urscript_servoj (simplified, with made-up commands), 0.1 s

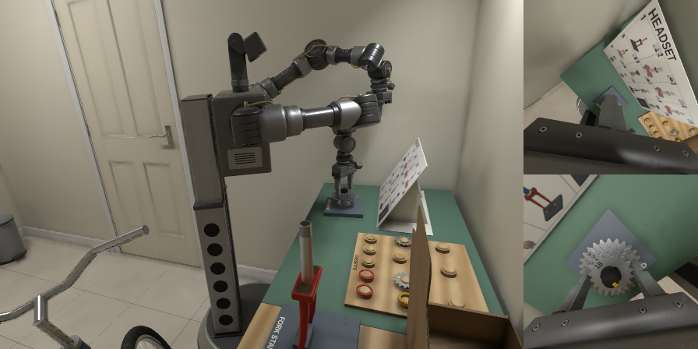R joints 92 -7 -110 90 -70 2 60, 451 33 854, 0 0 -100, -80 -60 0, 75. L joints 124 2 -131 63 -70 48 -16, 631 140 1124, 0 0 -100, 30 -95 0, 0. Torso joints 734. Base. Camera 79 -1183 1390, 2 94 -33, 100 -5 -8
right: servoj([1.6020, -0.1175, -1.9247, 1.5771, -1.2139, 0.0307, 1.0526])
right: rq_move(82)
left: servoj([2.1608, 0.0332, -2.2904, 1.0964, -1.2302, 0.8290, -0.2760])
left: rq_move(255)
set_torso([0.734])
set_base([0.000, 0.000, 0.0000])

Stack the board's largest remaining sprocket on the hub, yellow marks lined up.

right: servoj([1.6017, -0.1177, -1.9249, 1.5759, -1.2138, 0.0311, 1.0516])
right: rq_move(56)
left: servoj([2.1606, 0.0326, -2.2911, 1.0953, -1.2302, 0.8297, -0.2766])
set_base([0.000, 0.000, 0.0004])
